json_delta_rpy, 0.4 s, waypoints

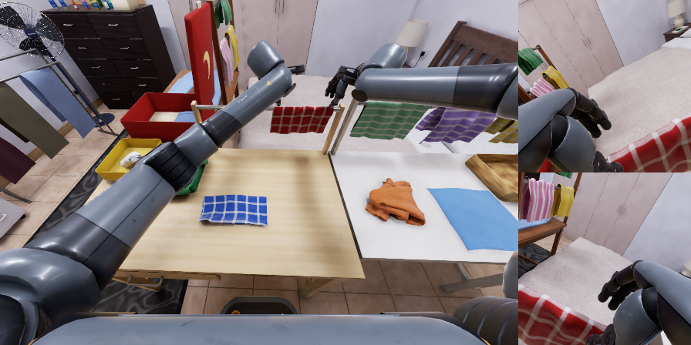R 761 -269 1071, 20 19 -96, 98 -9 18, 45, tips 17 16 123, 26 77 124, 6 77 125, -15 78 121. L 770 -72 1077, 20 -20 -96, -98 1 -20, 45, tips 17 -16 123, 26 -77 125, 6 -77 125, -15 -78 121. Base. Head 0 50. Camera 128 -1 1401, 64 0 -77, 0 -100 0

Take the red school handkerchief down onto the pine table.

{"right": {"position": {"x": 3.4, "y": -0.4, "z": 0.5}, "rotation": {"roll": -0.1, "pitch": -0.3, "yaw": -0.1}, "thumb": {"thumb_x": 0.1, "thumb_y": -0.1, "thumb_z": 0.0}, "index": {"index_x": -0.1, "index_y": 0.2, "index_z": 0.0}, "middle": {"middle_x": 0.0, "middle_y": -0.7, "middle_z": -0.1}, "ring": {"ring_x": 0.1, "ring_y": 0.2, "ring_z": 0.0}}, "left": {"position": {"x": 2.9, "y": 0.5, "z": 0.0}, "rotation": {"roll": -0.2, "pitch": -0.5, "yaw": 0.1}, "thumb": {"thumb_x": 0.7, "thumb_y": -0.2, "thumb_z": 0.0}, "index": {"index_x": -0.1, "index_y": 0.5, "index_z": 0.0}, "middle": {"middle_x": 0.0, "middle_y": -0.1, "middle_z": 0.0}, "ring": {"ring_x": 0.1, "ring_y": 0.5, "ring_z": 0.0}}}
